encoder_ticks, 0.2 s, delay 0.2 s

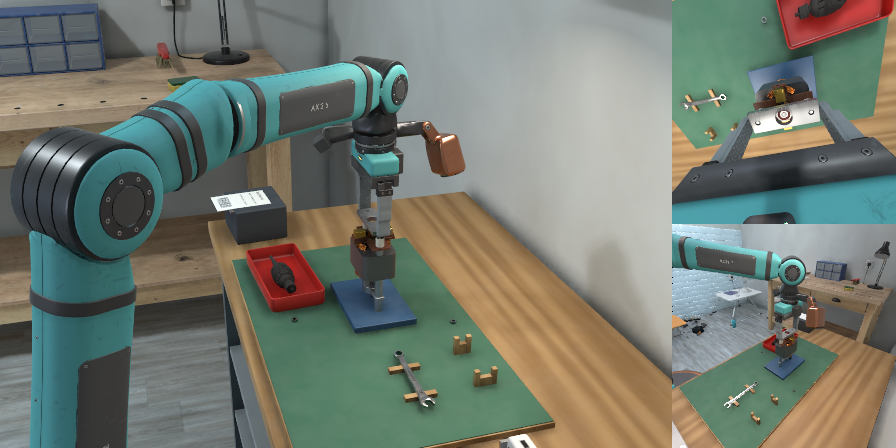R joints -41 6 90 0 84 40, 557 437 188, 0 0 -100, -3 100 0, 91. Camera 218 -686 728, 21 88 -43, 97 -24 -1
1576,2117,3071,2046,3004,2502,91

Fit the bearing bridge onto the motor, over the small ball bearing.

1576,2117,3075,2046,3000,2502,81
